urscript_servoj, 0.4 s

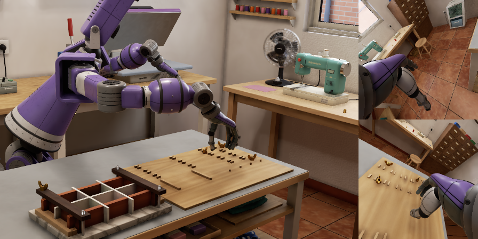R joints 122 74 -88 82 101 -57 -18, 572 -417 86, -1 0 -100, 92 39 -1, 48, tips 15 15 125, 21 78 126, 4 79 125, -12 79 122. L joints 59 70 -8 131 63 -90 41, 455 302 121, 0 0 -100, -100 0 0, 96, tips 15 12 123, 21 -106 124, 4 -106 125, -13 -107 122. Torso joints 359. Base. Camera 218 -2100 654, 12 96 -27, 99 -11 4
servoj([2.1218, 1.2863, -1.5428, 1.4275, 1.7573, -0.9875, -0.3181]) # right
rq_move(127) # right
set_thumb([0.015, 0.015, 0.125]) # right
set_index([0.021, 0.078, 0.126]) # right
set_middle([0.004, 0.079, 0.125]) # right
set_ring([-0.012, 0.079, 0.122]) # right
servoj([1.0235, 1.2268, -0.1458, 2.2865, 1.1049, -1.5648, 0.7139]) # left
rq_move(0) # left
set_thumb([0.015, 0.012, 0.123]) # left
set_index([0.021, -0.106, 0.124]) # left
set_middle([0.004, -0.106, 0.125]) # left
set_ring([-0.013, -0.107, 0.122]) # left
set_torso([0.359])
set_base([0.000, 0.000, 0.0000])

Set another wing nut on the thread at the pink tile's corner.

servoj([2.0743, 0.9233, -1.5326, 1.0506, 1.6824, -0.9355, -0.2293]) # right
servoj([1.0056, 1.2285, -0.1436, 2.2871, 1.0984, -1.5533, 0.7147]) # left
set_torso([0.363])
set_base([0.000, 0.000, -0.0002])
